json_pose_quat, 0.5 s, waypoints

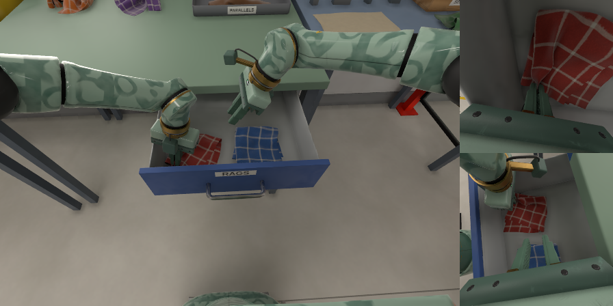R 579 -34 847, 0 49 -87, 100 1 1, 25. L 513 133 743, -12 18 -98, -28 -95 -14, 3. Base. Head -3 56. Camera 176 -4 1270, 56 -3 -83, -5 -100 0
{"right": {"position": [0.579, -0.034, 0.847], "rotation": [0.179, -0.678, -0.689, -0.180], "gripper": 0.025}, "left": {"position": [0.513, 0.133, 0.743], "rotation": [0.083, -0.984, 0.137, 0.072], "gripper": 0.003}, "base": [0.000, 0.000, 0.000], "head": [-0.053, 0.979]}

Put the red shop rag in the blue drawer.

{"right": {"position": [0.580, -0.034, 0.847]}, "left": {"position": [0.512, 0.129, 0.742], "rotation": [0.084, -0.984, 0.140, 0.072], "gripper": 0.042}}
